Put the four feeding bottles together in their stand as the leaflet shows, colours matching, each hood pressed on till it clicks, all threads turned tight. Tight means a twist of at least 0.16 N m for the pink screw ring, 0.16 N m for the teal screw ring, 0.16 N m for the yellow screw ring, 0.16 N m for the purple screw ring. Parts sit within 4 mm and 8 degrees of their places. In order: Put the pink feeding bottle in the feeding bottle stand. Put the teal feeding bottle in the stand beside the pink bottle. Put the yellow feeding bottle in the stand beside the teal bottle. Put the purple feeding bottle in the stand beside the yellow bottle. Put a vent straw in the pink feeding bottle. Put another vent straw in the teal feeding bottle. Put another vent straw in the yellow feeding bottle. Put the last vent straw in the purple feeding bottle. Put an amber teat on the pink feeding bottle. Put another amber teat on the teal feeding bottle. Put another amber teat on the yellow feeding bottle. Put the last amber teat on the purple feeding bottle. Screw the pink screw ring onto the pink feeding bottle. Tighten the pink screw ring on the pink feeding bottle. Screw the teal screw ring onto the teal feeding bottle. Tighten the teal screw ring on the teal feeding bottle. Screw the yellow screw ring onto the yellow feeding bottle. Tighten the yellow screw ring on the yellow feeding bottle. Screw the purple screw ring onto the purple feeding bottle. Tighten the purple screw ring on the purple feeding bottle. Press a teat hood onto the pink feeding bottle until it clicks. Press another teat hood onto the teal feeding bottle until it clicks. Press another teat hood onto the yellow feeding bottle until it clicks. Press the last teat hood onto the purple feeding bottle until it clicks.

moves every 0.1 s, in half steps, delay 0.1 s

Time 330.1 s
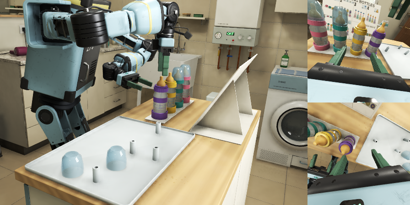C518 R508551501500600499515499401075e448511452 L495577553584517448447500415074e493548642

R463510399e421504458
R462508401
R462508401
R461506399500500500500
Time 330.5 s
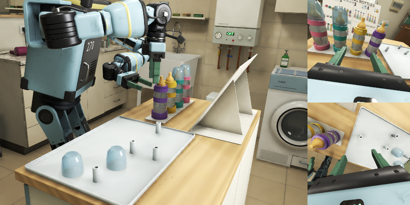C518 R500553480500600499515499401075e431512444 L495577553584517448447500415074e494548642

R461510399
R463510399
R463510399
R462514401499500502500
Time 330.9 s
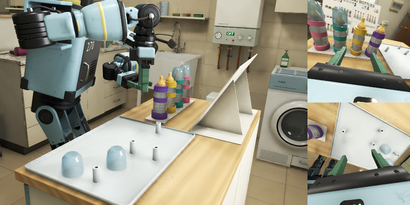C518 R492555458501600500515500401075e416513441 L495577553584517448447500415074e494548642

R463518399
R464530404
R464542408
R467558420
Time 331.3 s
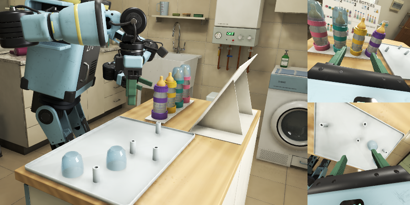C518 R484560437500600500516500401075e406513440 L495577553584517448447500415074e494548642

R472570431
R479580452 L500500500
R488578471
R496558486
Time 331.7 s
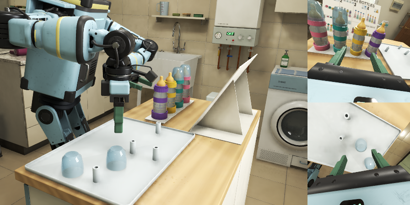C518 R479576424500600500515500401075e404514440 L495577553584517448447500415074e494548642

R499536496
R500518500
hold
hold
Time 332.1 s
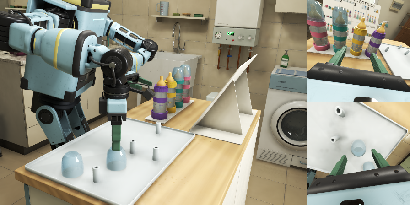C518 R478583422500600500515500401075e405514440 L495577553584517448447500415074e494548642

hold
hold
R499518502
R499538502
R502556501
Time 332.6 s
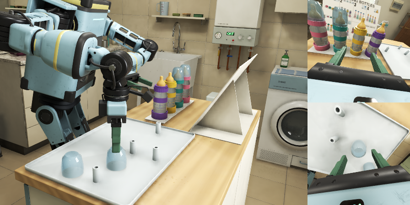C518 R478587423500600500515500401075e405515440 L495577553584517448447500415074e494548642

R502562499
R502554501
R501536502
R499518502
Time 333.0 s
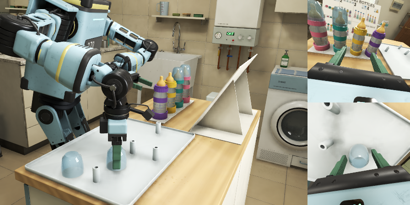C518 R479598423500600500515500401075e408517440 L495577553584517448447500415074e494548642

hold
hold
R500498500500500500460
R500500500500500500460
